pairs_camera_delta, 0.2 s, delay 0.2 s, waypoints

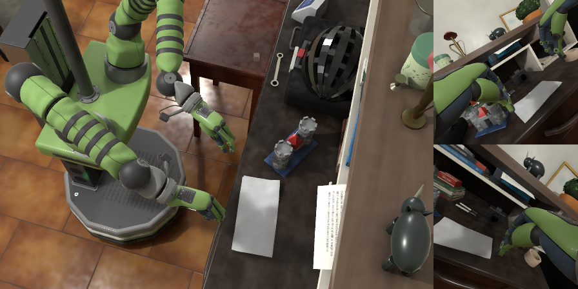R -13 193 1277, 37 56 74, 87 7 -49, 5, tips 16 26 146, 15 59 144, 6 33 80. L 30 13 1396, 47 71 52, -63 -14 76, 3, tips 16 -26 147, 15 -57 144, 6 -31 77. Camera 2548, 1 -48 -88

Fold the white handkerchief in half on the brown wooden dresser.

R: position x=-1 y=-1 z=-1 rotation rx=+0.5 ry=-0.1 rz=-0.2 grip=-3 thumb thumb_x=-1 thumb_y=-3 thumb_z=-2 index index_x=+0 index_y=+1 index_z=+0 middle middle_x=+0 middle_y=+1 middle_z=+3 | L: position x=-1 y=-1 z=-1 rotation rx=+0.2 ry=-0.1 rz=+0.0 grip=-2 thumb thumb_x=-1 thumb_y=+0 thumb_z=-1 index index_x=+0 index_y=+0 index_z=+0 middle middle_x=+0 middle_y=-1 middle_z=+3
